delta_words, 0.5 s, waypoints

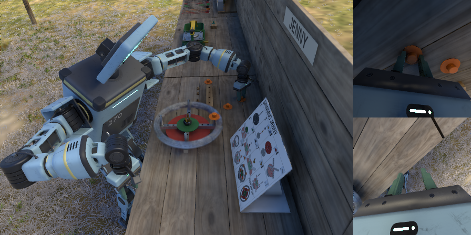R -232 766 564, 0 100 -1, -58 -1 -82, 46. L 328 945 1352, 0 100 -1, -76 0 -65, 33. Base. Camera 1811, -5 62 78, 100 8 0

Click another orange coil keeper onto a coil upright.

R right 0 tipaway 0 L up 12 tipaway 0 close 32 B500499500
